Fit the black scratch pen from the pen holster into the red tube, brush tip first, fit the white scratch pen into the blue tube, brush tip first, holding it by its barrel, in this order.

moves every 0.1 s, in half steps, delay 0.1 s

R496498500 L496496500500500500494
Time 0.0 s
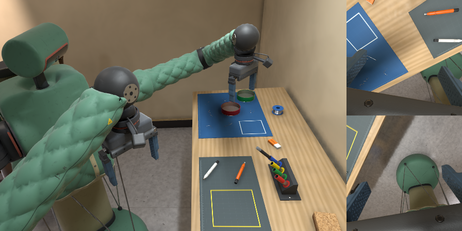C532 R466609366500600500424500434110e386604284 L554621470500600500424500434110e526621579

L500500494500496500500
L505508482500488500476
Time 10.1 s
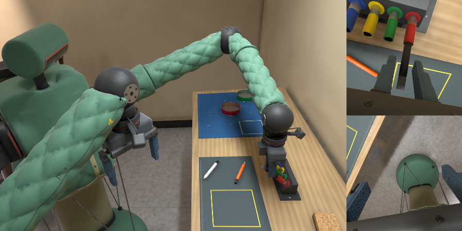C532 R466609366500600500424500434110e386604284 L565661410501600500493500400027e548584535

L477440521500534494500e493506522
L466474538497558488504
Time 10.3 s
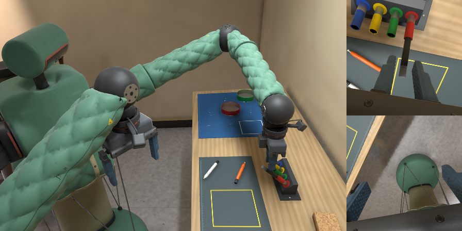C532 R466609366500600500424500434110e386604284 L565654411502600500490500400027e547583536

L461496546495568486500
L459502545495570486500
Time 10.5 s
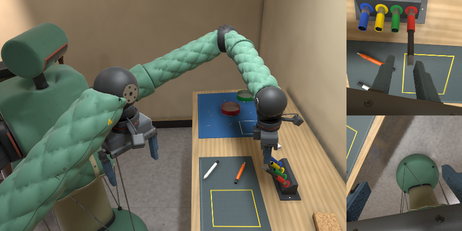C532 R465609366500600500424500434110e386604284 L562651415506600498470500405031e546587542

L455504543493572488500
L455506543491572491504
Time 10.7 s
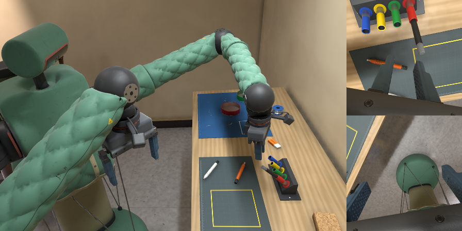C532 R466609367500600500424500434110e386604284 L558652420510599494446500416031e544592549

L455508543489572491500
L455512543488572493500
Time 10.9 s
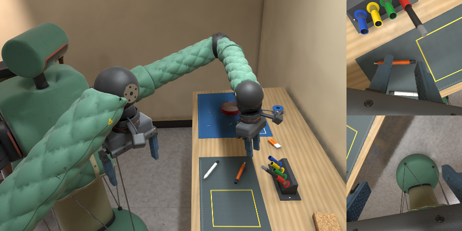C532 R466609366500600500424500434110e386605284 L552653425511598486421500438035e539605561

L453518543488570495500
L451524543488572495504
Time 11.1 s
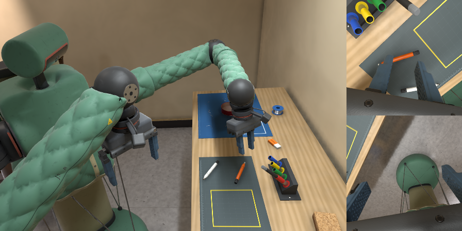C532 R466609366500600500424500434110e386605284 L549654429510598481411500454035e537610565

L451530543486572497500e451594555
L451536543486570501500e447590553
